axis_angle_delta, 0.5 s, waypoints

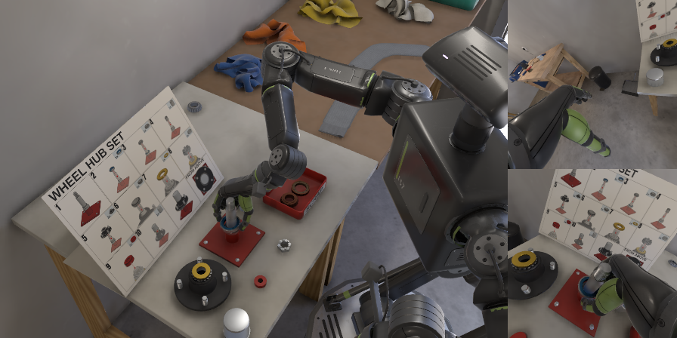R 480 -92 73, 18 25 -95, 82 -57 1, 28, tips 15 17 124, 15 77 126, 7 43 69, -10 41 62, -22 39 57. L 399 362 224, 0 0 -100, -100 0 0, 96, tips 15 12 123, 21 -106 124, 4 -106 125, -13 -107 122, -28 -104 102. Base. Camera 539 612 989, -11 -68 -72, -99 16 0

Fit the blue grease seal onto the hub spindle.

right position: -0.3 0.0 0.1; rotation: -0.39 -0.07 -0.92 0.9; gripper: 1.3; thumb: 0.0 0.6 0.0; index: 0.1 -0.6 0.0; middle: 0.0 0.0 0.0; ring: 0.0 -0.1 -0.1; little: 0.0 0.0 0.0
left position: 0.1 -0.1 0.0; rotation: 0.98 -0.06 0.21 0.1
base: 0.0 0.0 0.0
